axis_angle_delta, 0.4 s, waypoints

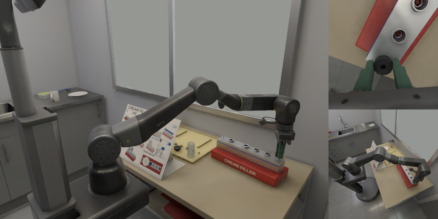R 691 -417 142, 0 0 -100, 85 52 0, 30. Base. Camera -298 -728 665, 65 70 -32, 73 -69 -2

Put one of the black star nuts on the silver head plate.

position: 0.1 0.1 0.0; rotation: -0.70 0.66 -0.28 0.1; gripper: 0.0
base: 0.0 0.0 0.0
